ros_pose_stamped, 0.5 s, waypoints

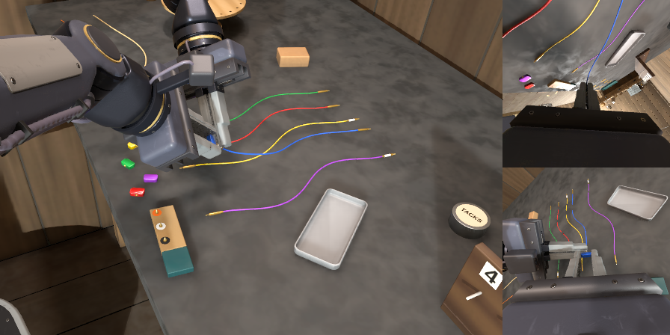R 504 -268 100, 70 7 -71, -32 -86 -40, 19. L 531 -257 83, -24 -72 -65, 58 -64 50, 2. Camera 221 -683 497, 49 57 -66, 79 -61 6
right_pose: {position: {x: 0.5040, y: -0.2680, z: 0.0998}, orientation: {x: -0.895, y: 0.232, z: -0.357, w: 0.132}}
right_gripper: {position: 0.0194}
left_pose: {position: {x: 0.5312, y: -0.2574, z: 0.0832}, orientation: {x: 0.876, y: 0.236, z: -0.233, w: 0.351}}
left_gripper: {position: 0.0016}

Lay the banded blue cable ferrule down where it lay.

right_pose: {position: {x: 0.5039, y: -0.2683, z: 0.0999}, orientation: {x: -0.871, y: -0.306, z: -0.374, w: -0.089}}
right_gripper: {position: 0.0145}
left_pose: {position: {x: 0.5308, y: -0.2575, z: 0.0834}, orientation: {x: 0.876, y: 0.236, z: -0.234, w: 0.351}}
left_gripper: {position: 0.0000}
